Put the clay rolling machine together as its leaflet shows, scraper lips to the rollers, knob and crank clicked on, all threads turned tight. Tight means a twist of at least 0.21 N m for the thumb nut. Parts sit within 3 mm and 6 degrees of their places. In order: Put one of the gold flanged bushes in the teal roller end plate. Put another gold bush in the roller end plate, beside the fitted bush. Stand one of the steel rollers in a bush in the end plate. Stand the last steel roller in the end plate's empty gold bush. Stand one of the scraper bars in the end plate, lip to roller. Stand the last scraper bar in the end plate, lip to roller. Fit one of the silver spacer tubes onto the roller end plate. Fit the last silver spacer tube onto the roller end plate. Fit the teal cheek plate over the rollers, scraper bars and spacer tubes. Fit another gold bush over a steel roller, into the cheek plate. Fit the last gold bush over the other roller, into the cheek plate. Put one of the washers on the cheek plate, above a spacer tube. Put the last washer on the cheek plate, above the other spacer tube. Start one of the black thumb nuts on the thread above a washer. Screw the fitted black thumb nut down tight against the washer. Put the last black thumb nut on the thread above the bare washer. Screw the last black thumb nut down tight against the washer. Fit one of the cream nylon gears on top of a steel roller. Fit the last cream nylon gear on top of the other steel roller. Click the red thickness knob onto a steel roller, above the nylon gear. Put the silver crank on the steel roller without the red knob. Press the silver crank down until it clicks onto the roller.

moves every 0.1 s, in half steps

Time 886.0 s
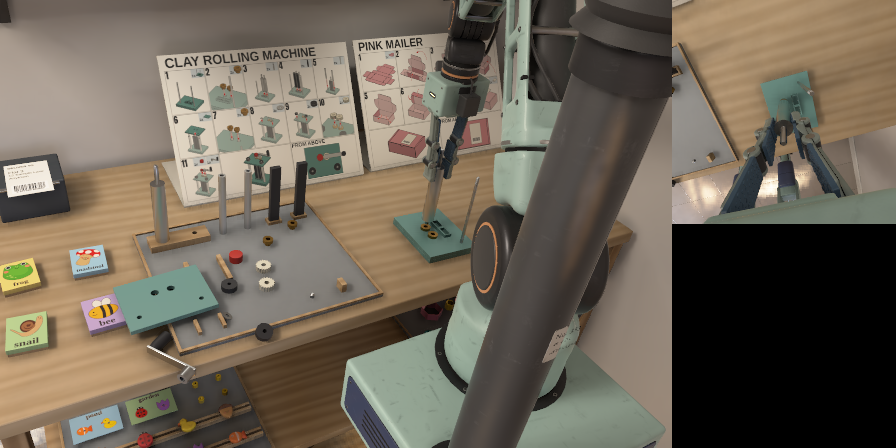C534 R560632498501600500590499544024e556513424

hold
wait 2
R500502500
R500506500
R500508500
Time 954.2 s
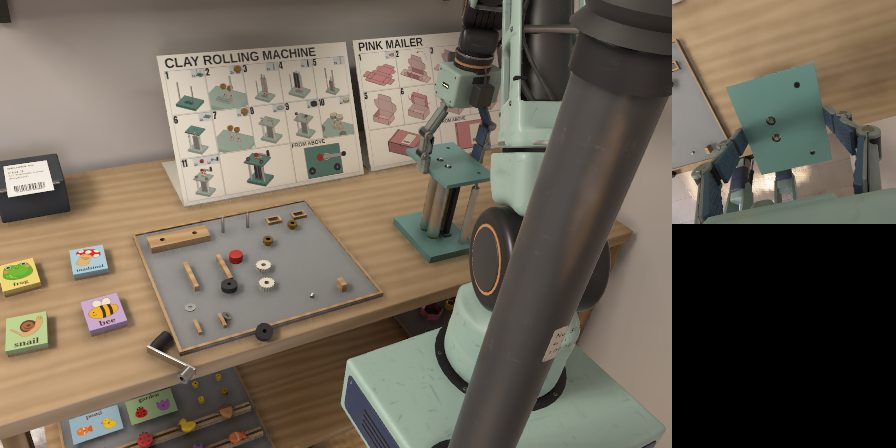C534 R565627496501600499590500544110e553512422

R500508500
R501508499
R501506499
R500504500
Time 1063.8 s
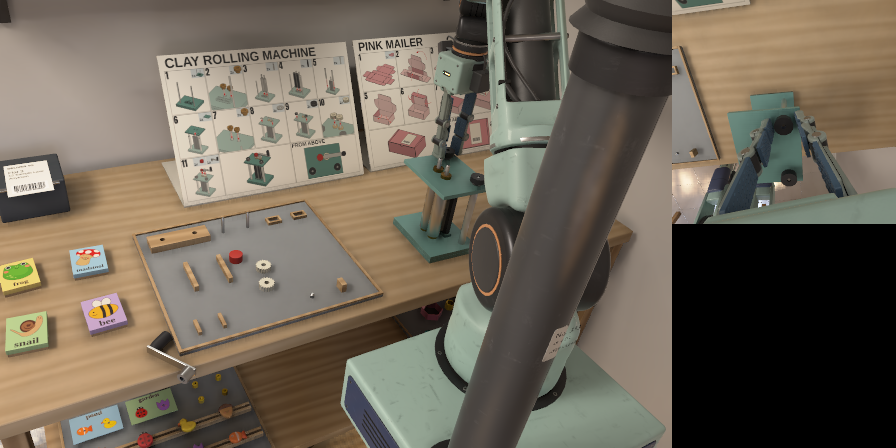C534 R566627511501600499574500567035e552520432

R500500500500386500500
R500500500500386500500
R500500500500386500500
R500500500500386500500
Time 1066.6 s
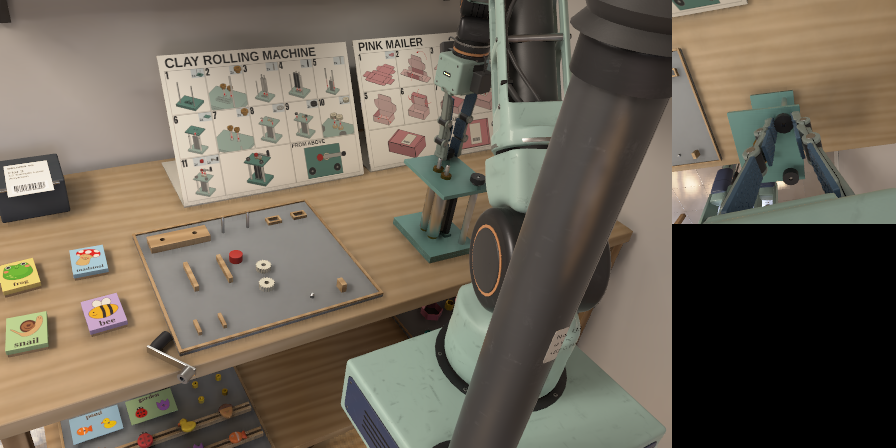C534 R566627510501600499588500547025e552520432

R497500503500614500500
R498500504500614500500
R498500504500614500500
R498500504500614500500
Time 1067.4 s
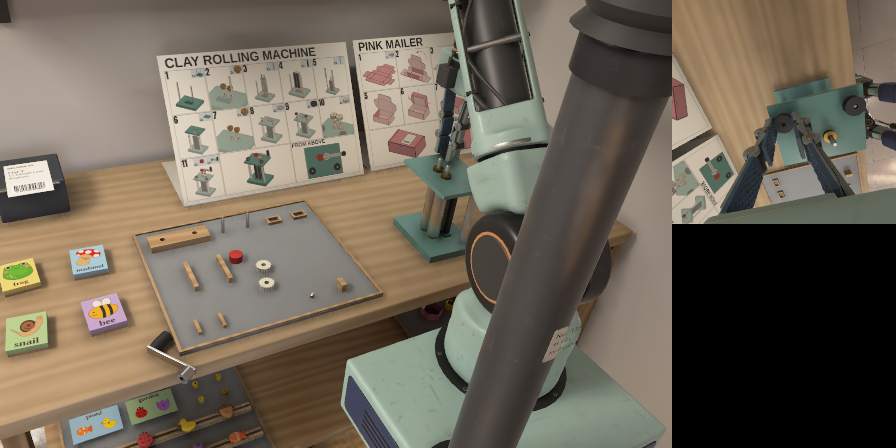C534 R566627511500600500535500406025e539524433

R500500503500612500500
R500500503499614499500
R500500503499614499500
R501500501499614499500
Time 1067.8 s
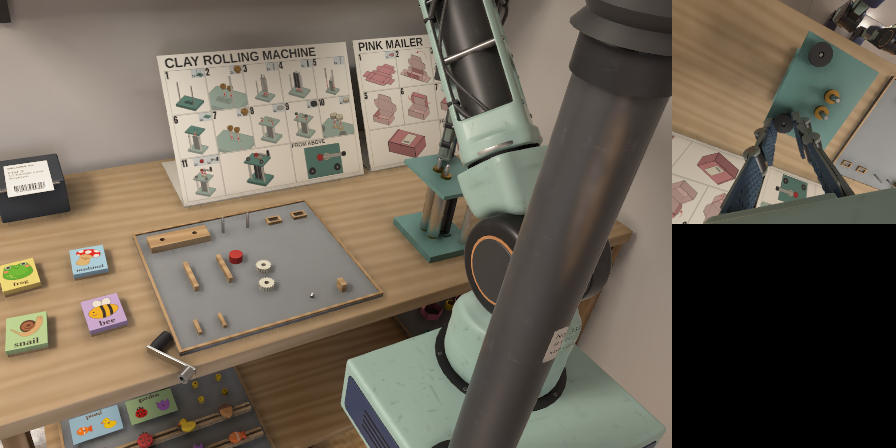C534 R566627511501600500453500412025e532528434

R501500501499614499500
R501500501499614499500
R500500500499614499500
R500500500499614499500e469530507
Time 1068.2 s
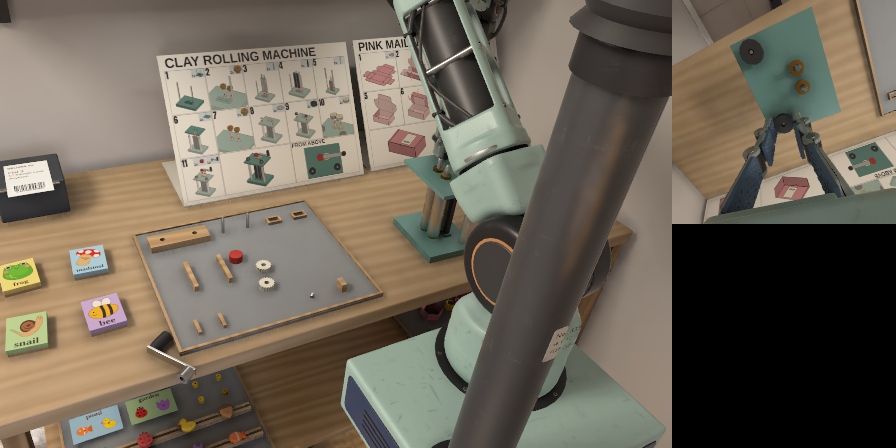C534 R566627511501600500405501468025e526532436

R500500500500612500500
R500500500500606500500
R499500501500566500500
R499500501500524500500
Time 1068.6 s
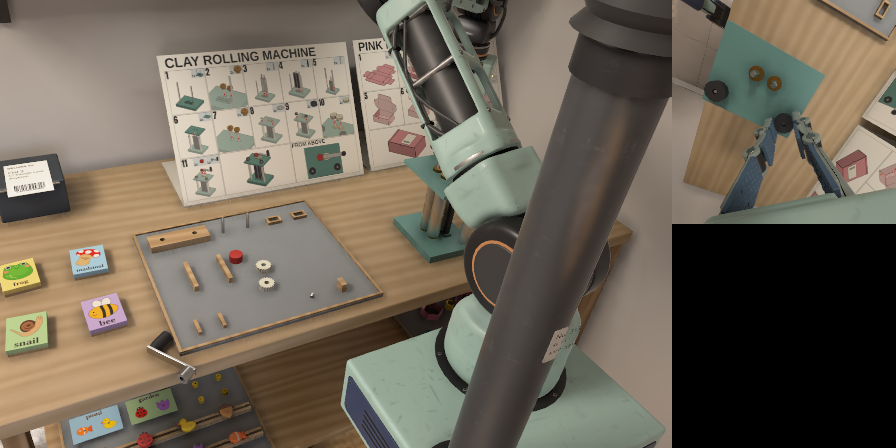C534 R566627511502600500407502538025e521537437

hold
hold
R499500501500498500510
hold
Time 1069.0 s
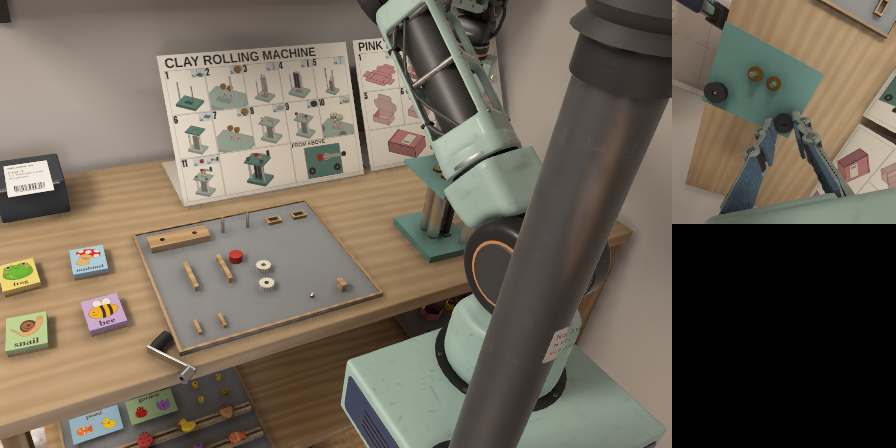C534 R566627511502600500408502539025e521537437

hold
hold
R501500499500492500500
R501500499500454500500
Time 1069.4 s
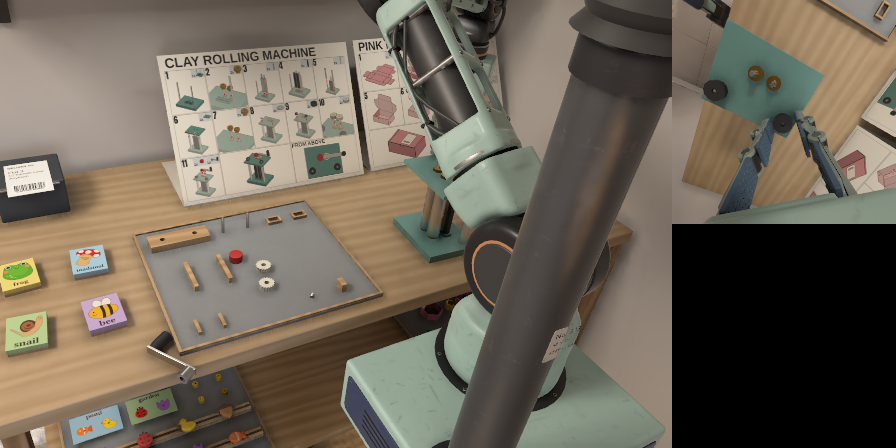C534 R566627511502600500405502532035e521537437

R499500499500412500500e514482495
R500500500500392500500
R499500499499388499500
R500498500500388500500
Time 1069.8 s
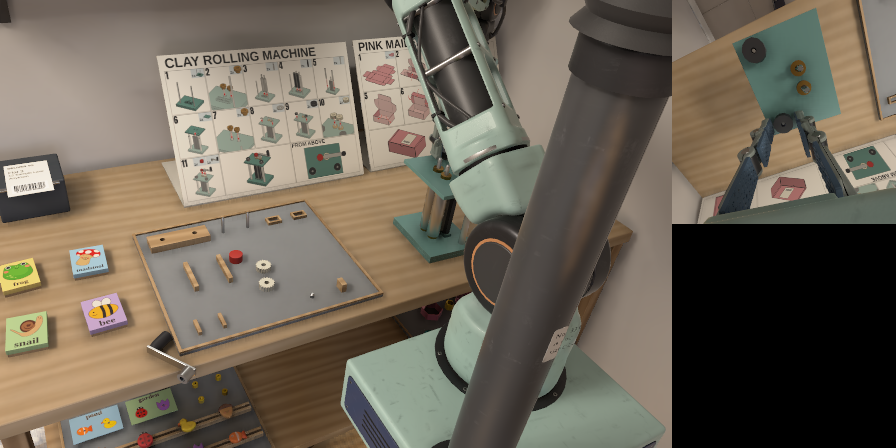C534 R566627511502600500411502454035e525533436

R500500500500390500500
R501500499500390500500
R499500499500390500500
R500498500500390500500
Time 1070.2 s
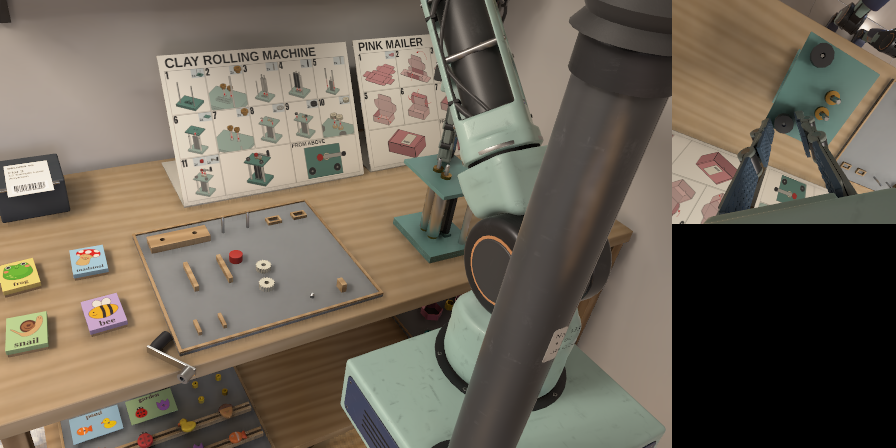C534 R566627511501600500474500404035e532527434

R500500500500390500500e527486497
R500500500500388500500
R501500499499388501500
R501498499499390501500
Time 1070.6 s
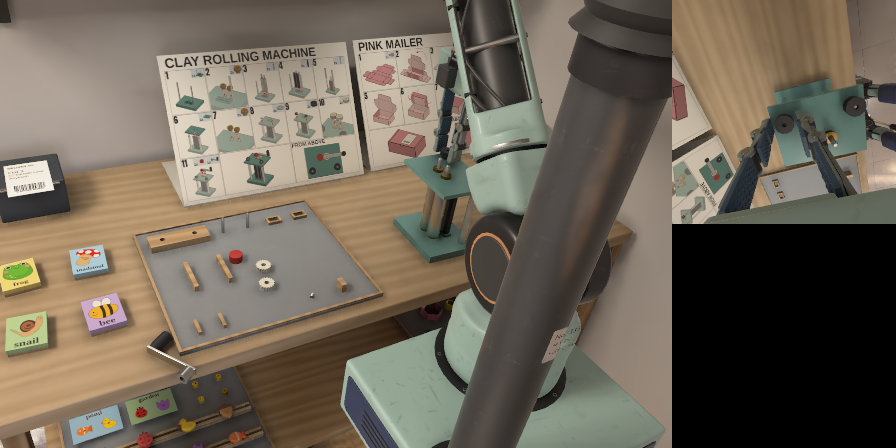C534 R566627511501600499554499416035e539524433

R500500500500388500500
R500500500500388500500
R500500500500390500500
R501500501500390500500
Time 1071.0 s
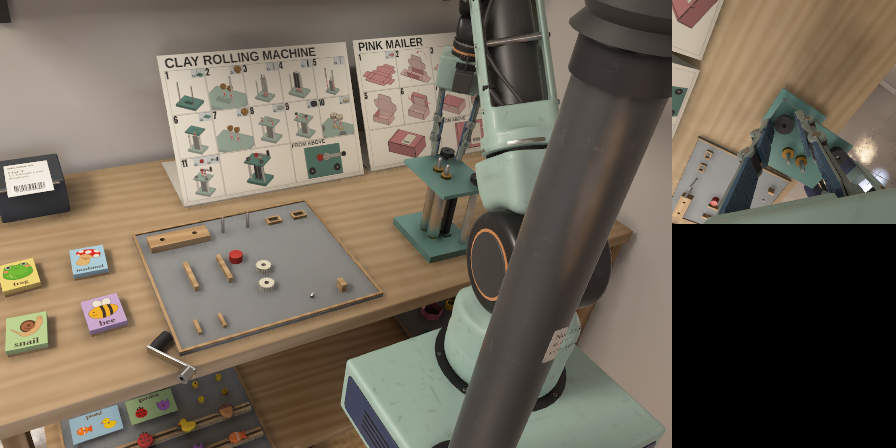C534 R566627511501600499599499484035e546522433

R500500500500390500500e524494499
R500500500499390501500
R500500500499388501500
R500500500500390500500
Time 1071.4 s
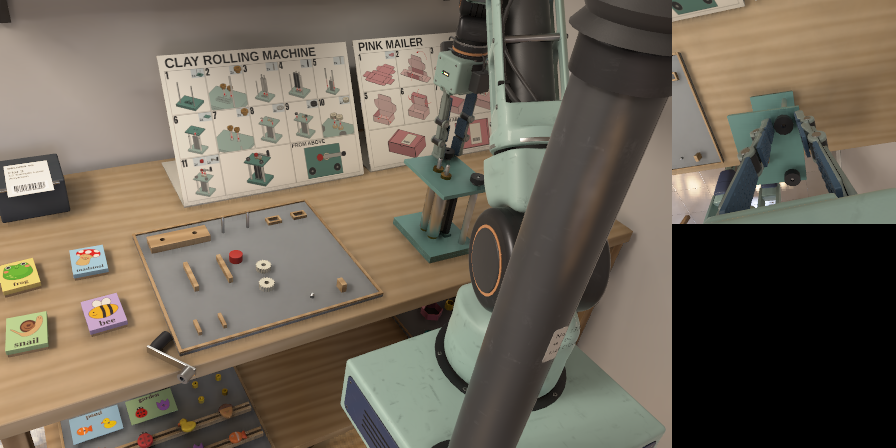C534 R566627511501600499578500562035e551521432

R500500500500390500500
R500500500500388500500
R501500501500388500500
R500500500500390500500
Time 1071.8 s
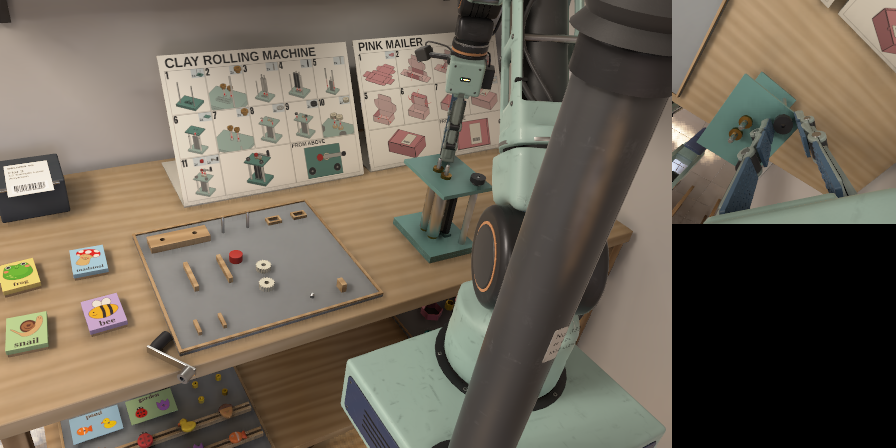C534 R566627511502600499506501600035e558520432

R500500500500390500500
R500500500500390500500
R500500500499388501500e523500498
R500500500499388501500
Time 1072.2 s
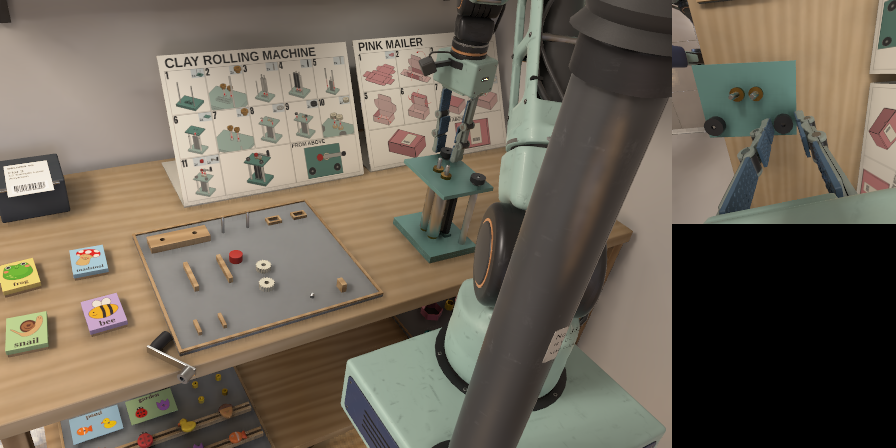C534 R566627511502600499438502579035e563520431

R499500501501396501465
R500500500501436501500
R500500500500478500500
hold
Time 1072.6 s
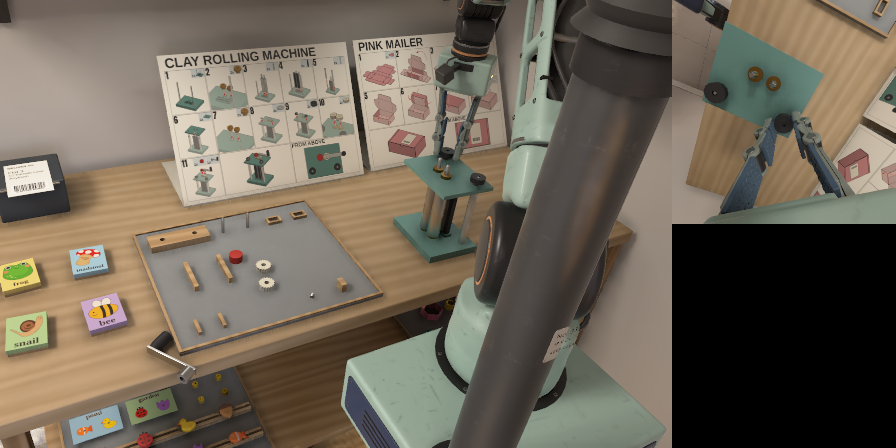C534 R566627511501600500408501539025e567520431

hold
hold
hold
hold
R499500501500546500500
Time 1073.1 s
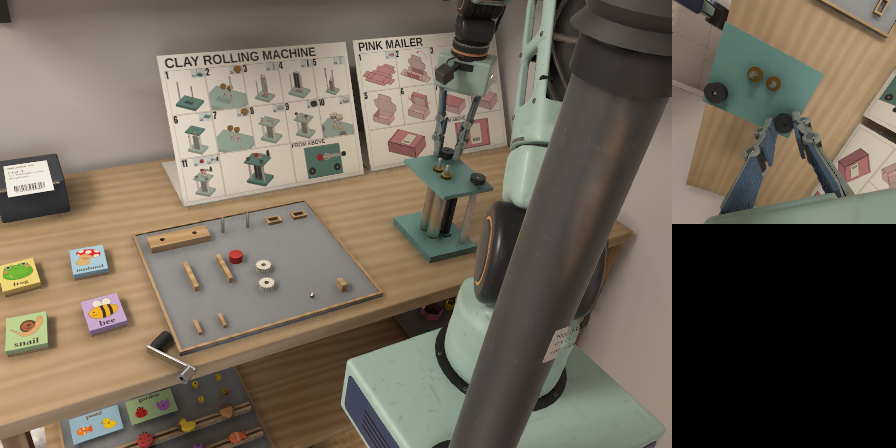C534 R566627511501600500410501543025e567520431

R499500501500592500500
R499500501500612500500
R499500501500612500500
R499500501500612500500
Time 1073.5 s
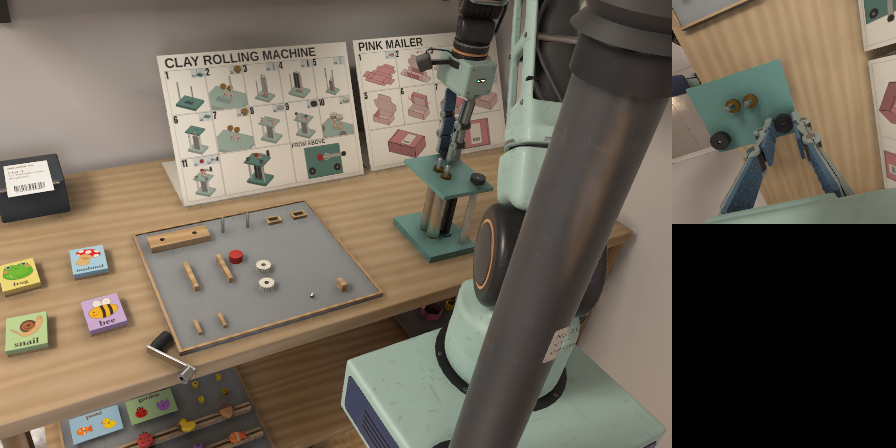C534 R566627511501600499469501595025e562519432

R499500501500614500500
R499500501500614500500
R499500501500612500500
R497500503500610500500e465504503
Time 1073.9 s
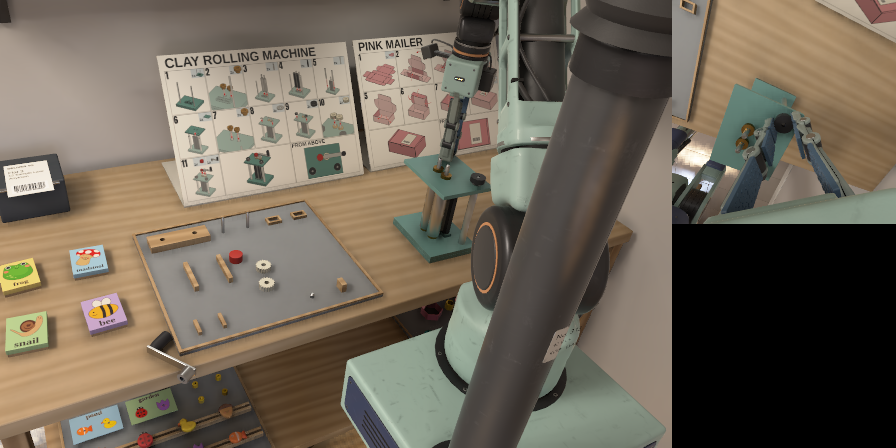C534 R566627511501600499550500586025e556520432

R497500503500612500500
R497500503500612500500
R497500503500614500500
R497500503500612500500
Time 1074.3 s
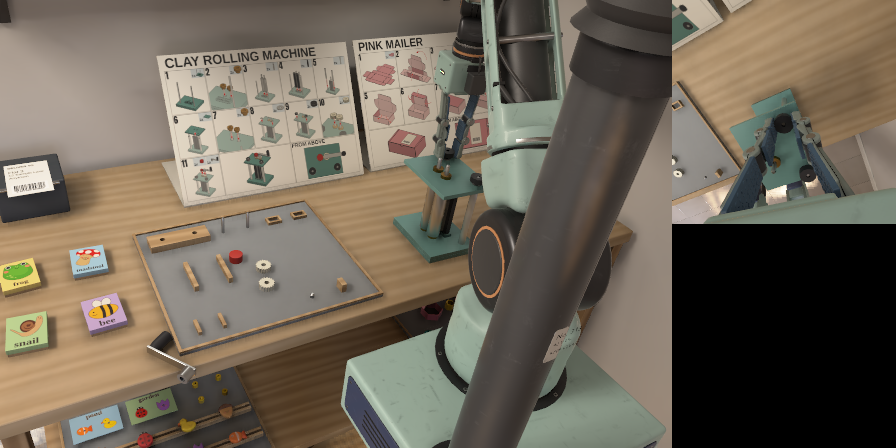C534 R566627510500600499598500520025e549521432

R498500504500612500500
R498500504500612500500
R500500503500612500500
R500500503500612500500
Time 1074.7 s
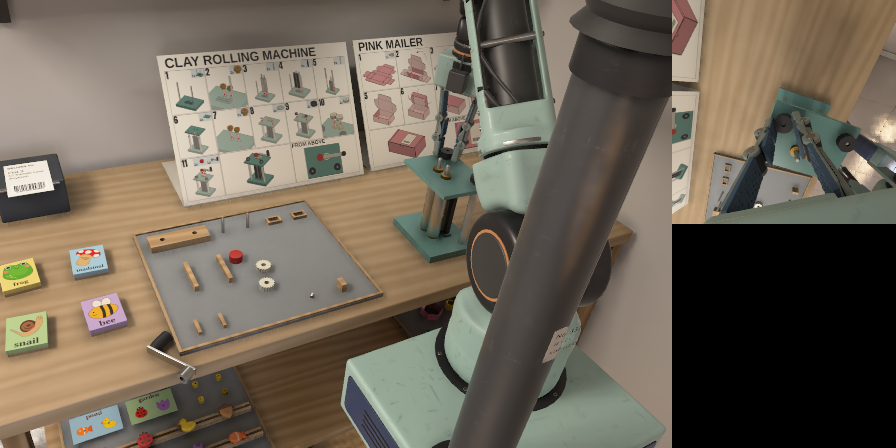C534 R566627510500600499587500450025e544522433

R500500503500612500500
R500500503500612500500e462516506
R500500503500614500500
R500500503499612499500
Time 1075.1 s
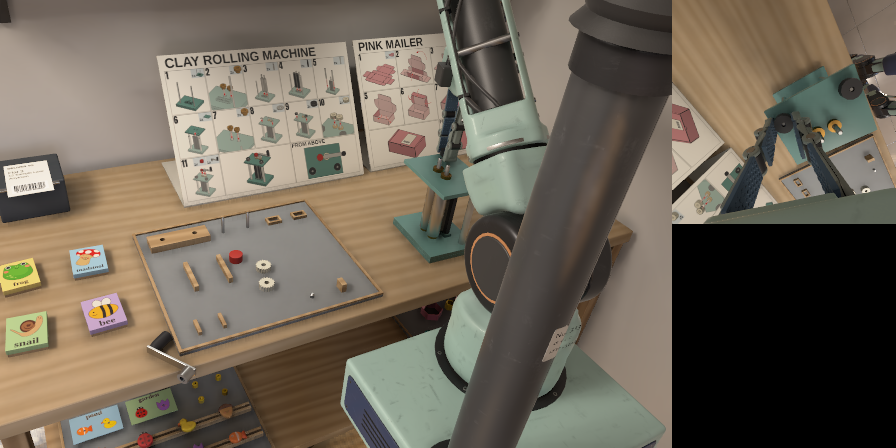C534 R566627511500600500510500401025e536525434

R500500503499612499500
R500500503500612500500
R501500501500612500500
R501500501499612499500
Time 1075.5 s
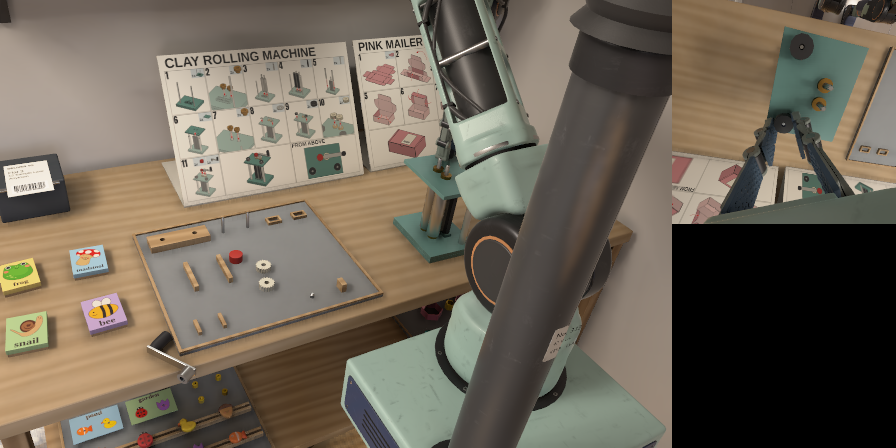C534 R566627511501600500433501426025e530529435

R501500501499610499500
R500500500500612500500e469528507
R500500500500612500500
R500500500500612500500
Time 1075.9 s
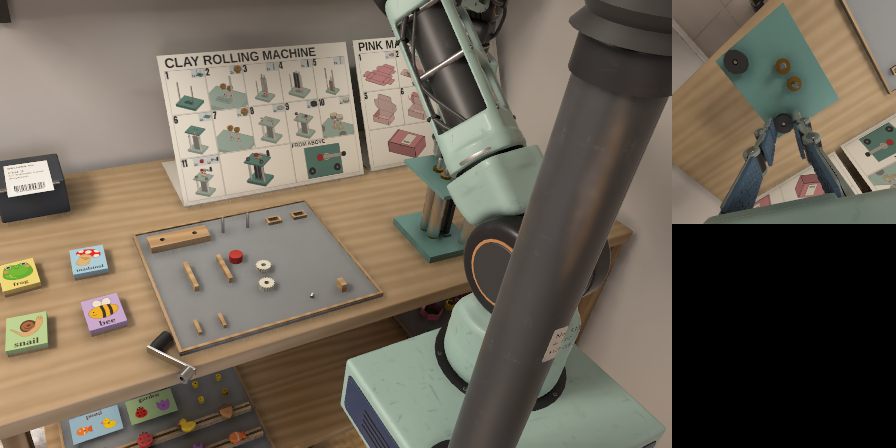C534 R566627511501600500400501501025e524534436

R500500500500604500500
R499500501500564500500
hold
hold
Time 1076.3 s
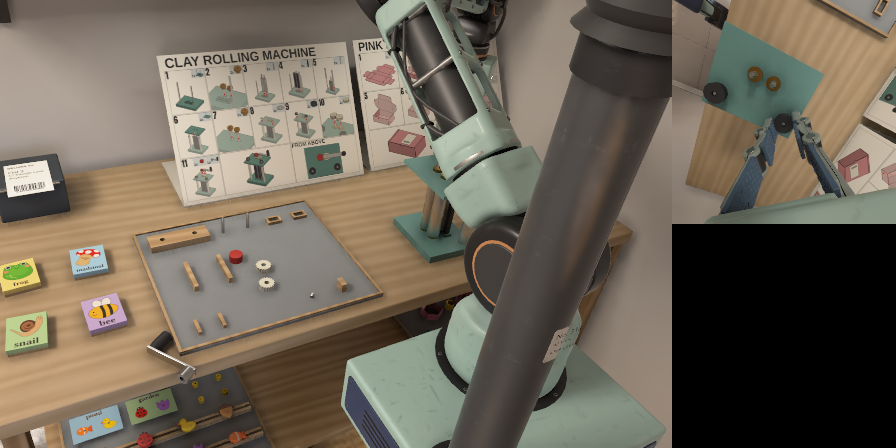C534 R566627511502600500408502539025e521537437

R499500501500500500500
hold
hold
R499500501500498500510
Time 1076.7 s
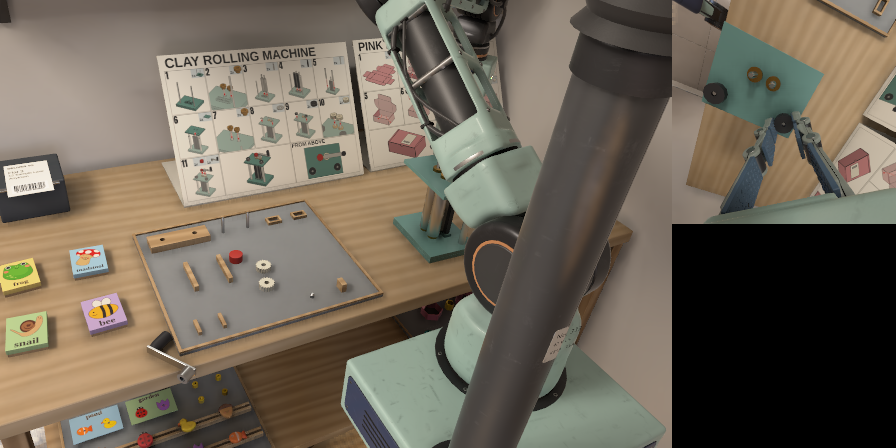C534 R566627511502600500408502539025e521537437

hold
hold
hold
R501500499500492500500
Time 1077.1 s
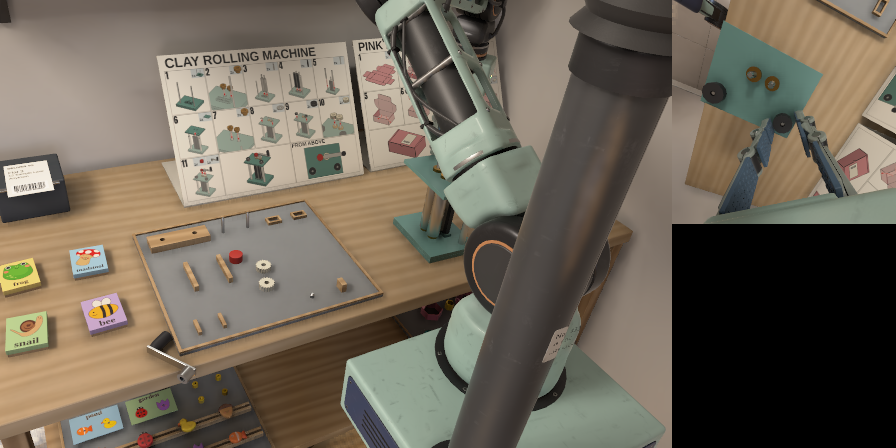C534 R566627511502600500408502539035e521537437

R501500499500454500500
R499500499500412500500e514484495
R500500500500392500500
R500500500500390500500
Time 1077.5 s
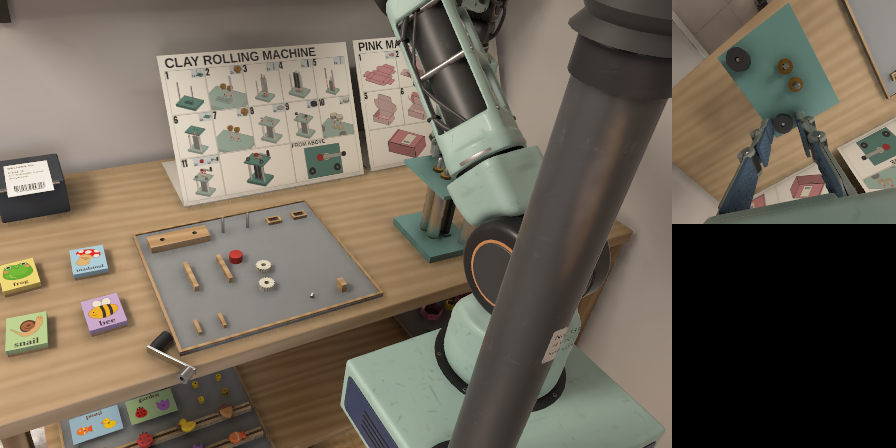C534 R566627511501600500401501485035e524534436

R500498500500388500500
R499500499500390500500
R500500500500390500500
R501500499500388500500
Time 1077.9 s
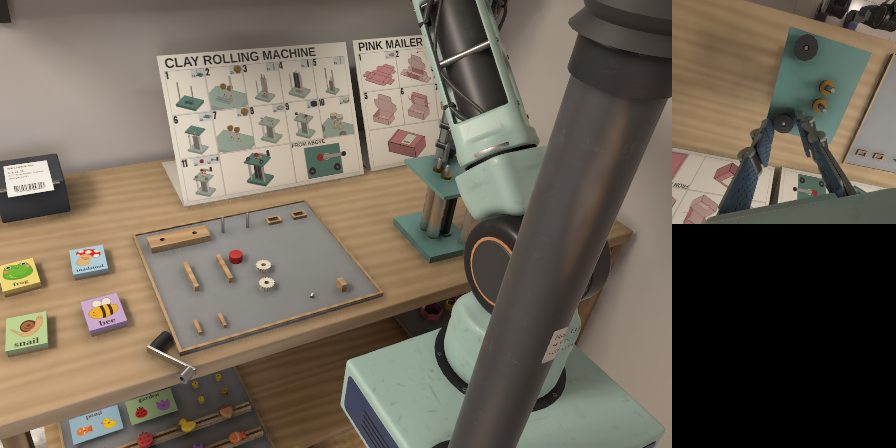C534 R566627511501600500454500411035e530529435

R500500500500390500500
R499500499500390500500
R500500500500390500500e524486497
R501498499500390500500
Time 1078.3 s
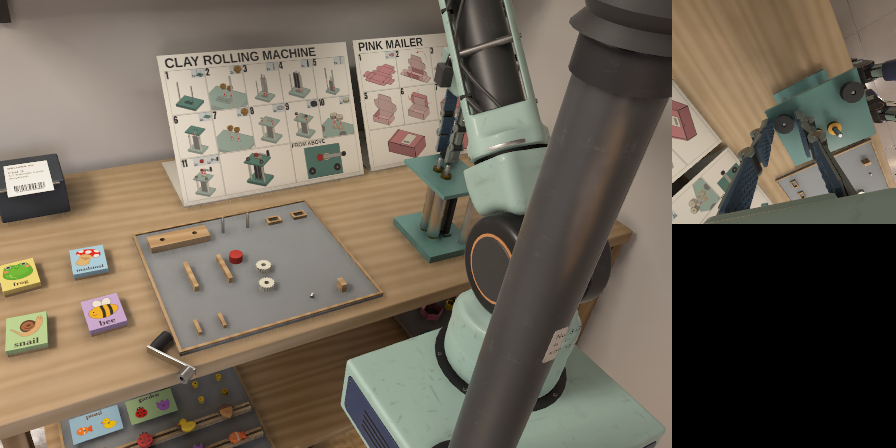C534 R566627511501600500535499406035e537525434

R500500500500390500500
R500500500500390500500
R500500500499388501500
R500498500499388501500
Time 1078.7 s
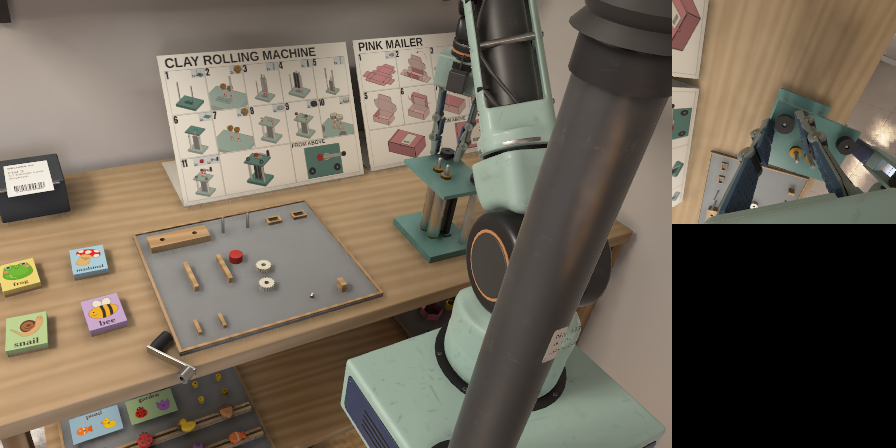C534 R566627511501600499593499463035e543522433

R503500500500390500500
R500500500500390500500
R500500500500390500500
R500500500500388500500
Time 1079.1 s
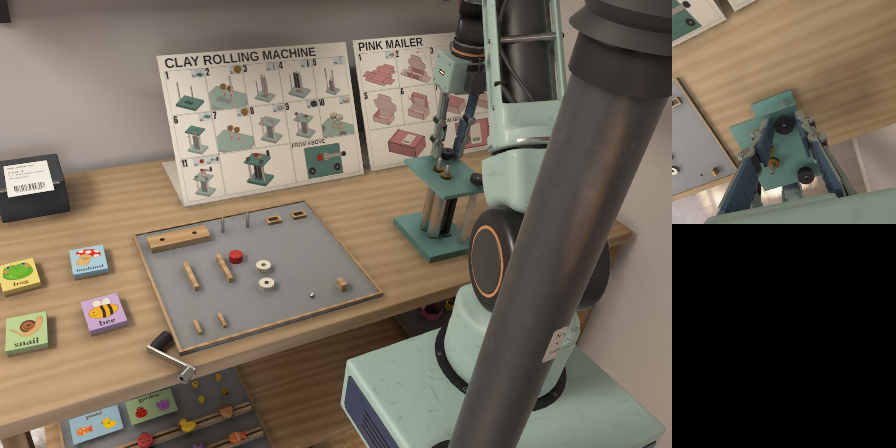C534 R566627511501600499590499544035e550521432

R501500499500390500500e523496498
R500500500500390500500
R500500500500390500500
R501500501499388501500
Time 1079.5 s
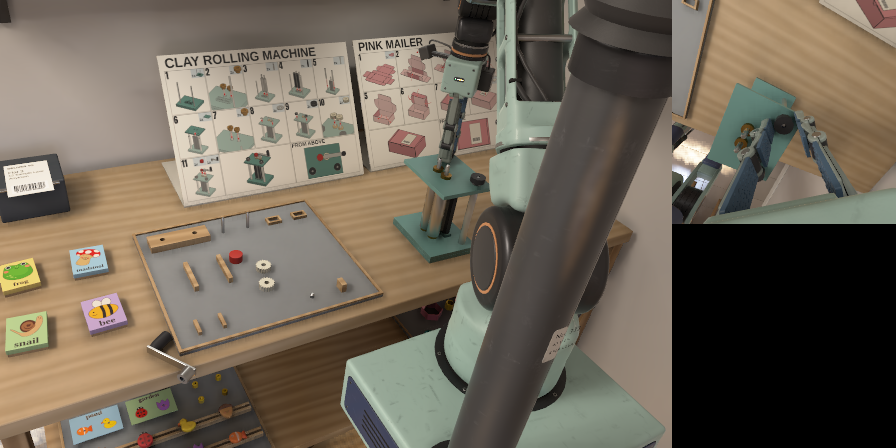C534 R566627511501600499527501596035e556520432

R501500501499390501500
R499500501500390500500
R499500501501390501500
R500500500501388501500
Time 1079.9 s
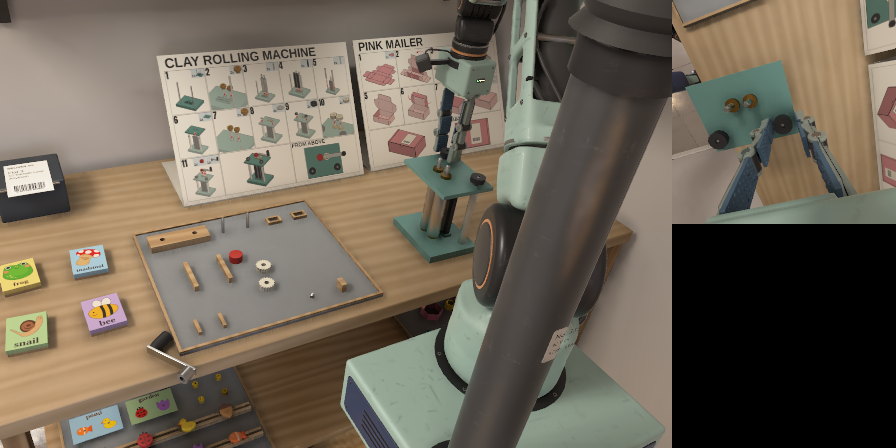C534 R566627511501600499447501585035e562520432

R500500500500390500500
R499500499500396500465
R500500500500434500500
hold
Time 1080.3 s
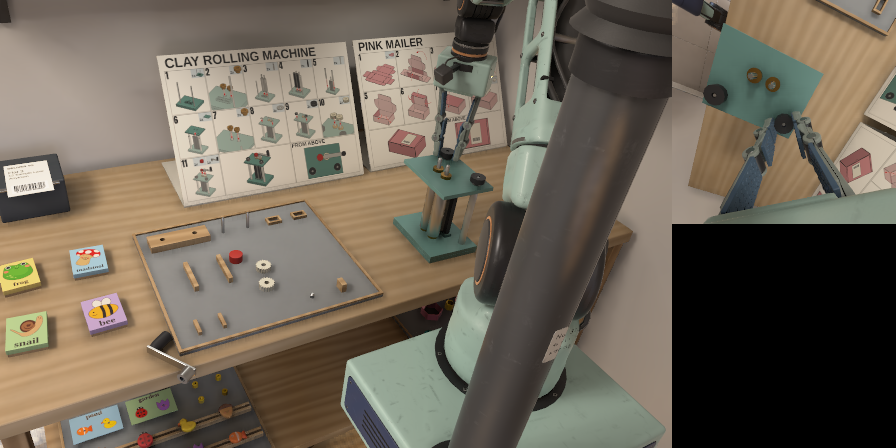C534 R566628511501600499408501540026e567520431

R499500501
hold
hold
hold
hold
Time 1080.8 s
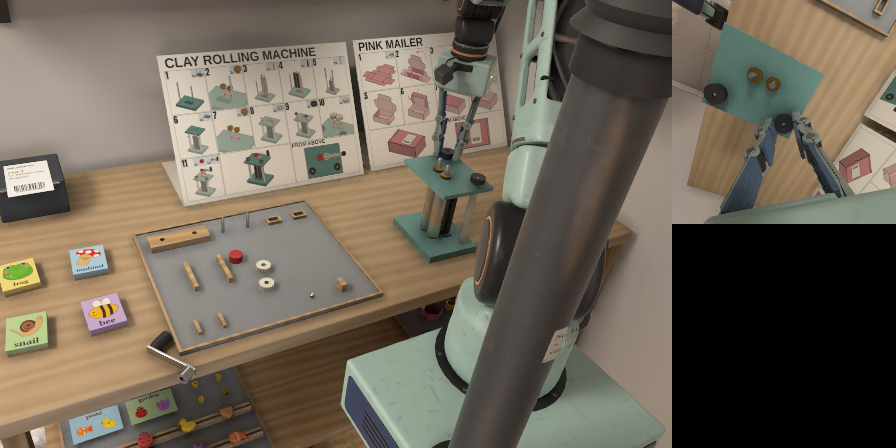C534 R566628511501600499408501540025e567520431

R499500501500546500500
R499500501500592500500e470498500
R499500501500610500500
R499500501500612500500
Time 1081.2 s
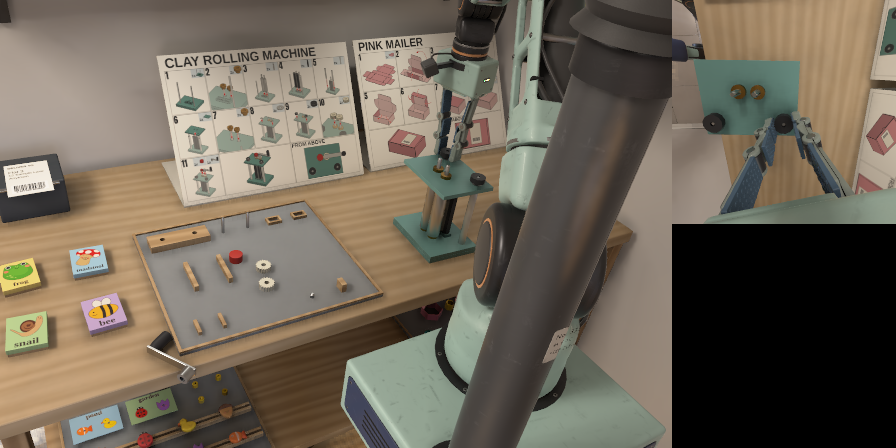C534 R566628511501600499442501581025e563520432

R499500501500612500500
R499500501500612500500
R499500501500612500500
R499500501500612500500
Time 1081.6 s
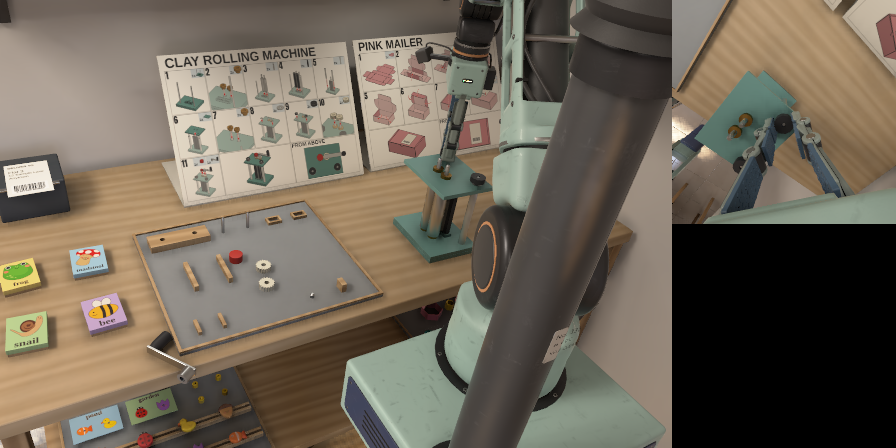C534 R566628511501600499522501598025e557520432

R499500501500612500500
R499500501500612500500
R499500501500612500500
R499500501500612500500e463506504
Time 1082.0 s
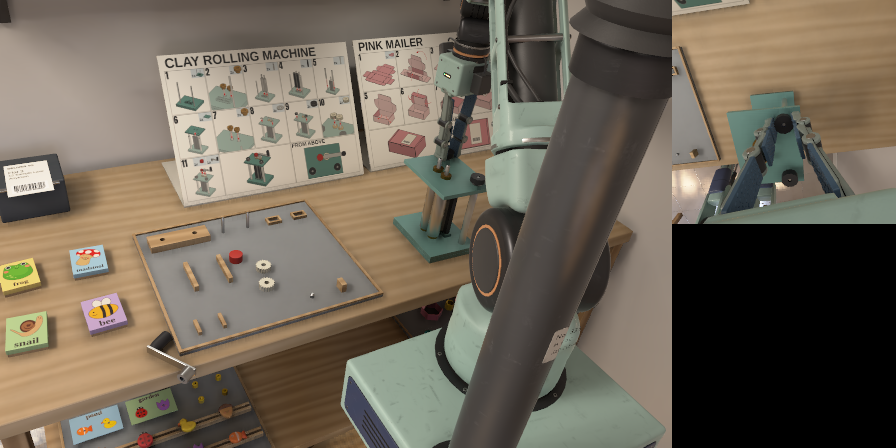C534 R566627510500600499587500549025e552520432

R499500501500610500500
R499500501500612500500
R499500501500612500500
R499500501500610500500
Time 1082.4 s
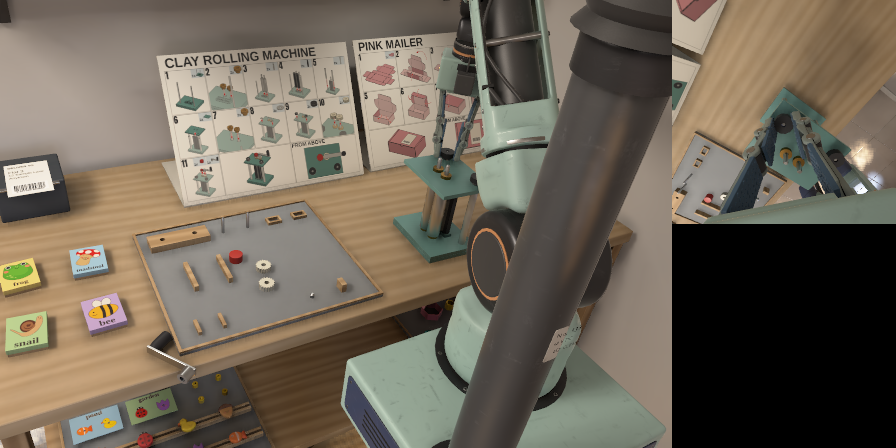C534 R566627510500600500595500469025e544522433

R500500503500612500500
R500500503500612500500
R500500503500610500500
R500500503500610500500
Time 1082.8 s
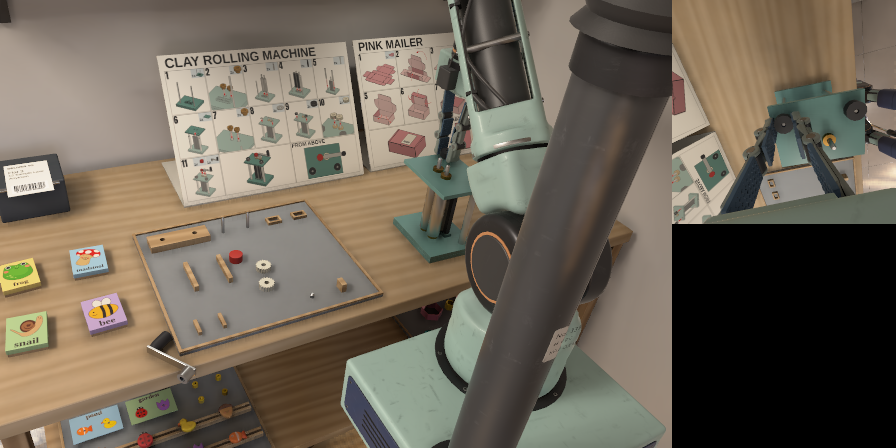C534 R566627511500600500549500413025e538524433

R500500503500610500500
R500500503500612500500e464522506
R500500503500612500500
R500500503500610500500
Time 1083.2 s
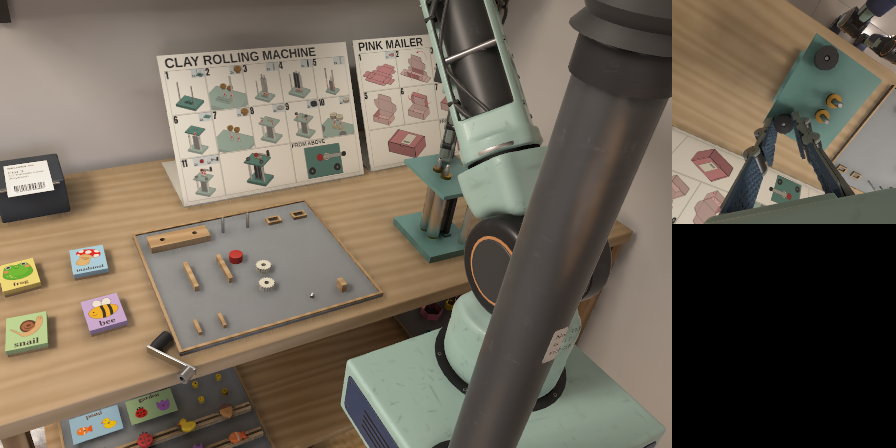C534 R566627511501600500459501409025e531528434

R500500503500612500500
R500500503500610500500
R500500503500610500500
R500500503500612500500e470530509
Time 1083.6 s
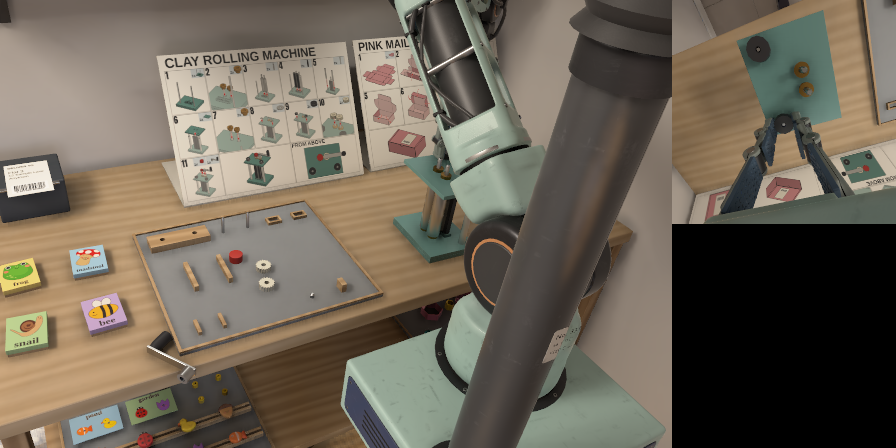C534 R566627511502600500405502469025e525533436

R499500501500610500500
R499500501500602500500
R499500501500564500500
R499500501500524500500
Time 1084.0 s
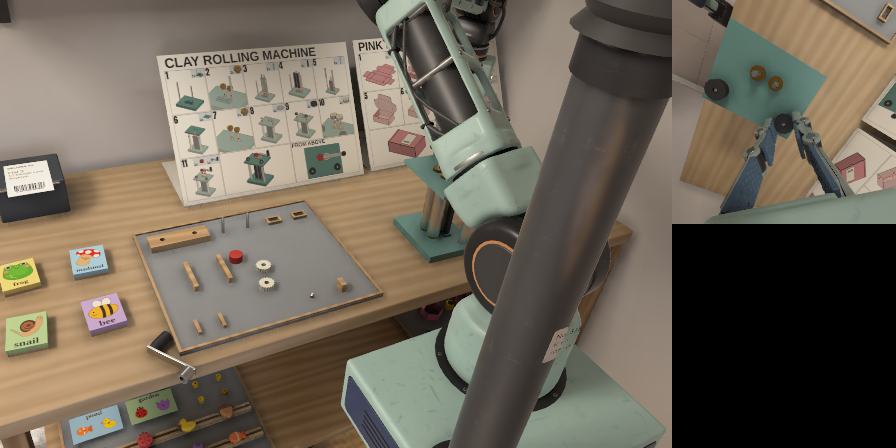C534 R566627511502600500407502536025e521538437

hold
hold
R499500501500500500510
hold
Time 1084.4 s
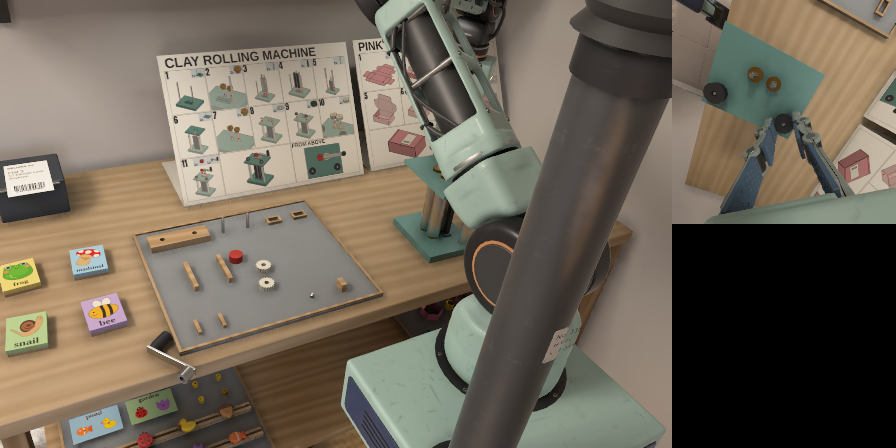C534 R566627511502600500408502539026e521538437

hold
hold
R501500499500492500500
R501500499500456500500
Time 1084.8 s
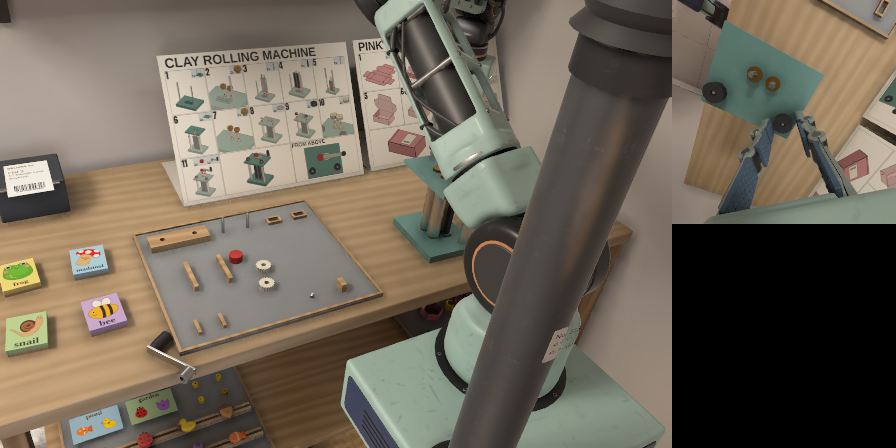C534 R566627511502600500407502536035e521538437

R500500500500418500500
R500500500500400500500e519480496
R500500500500398500500
R499500499500396500500
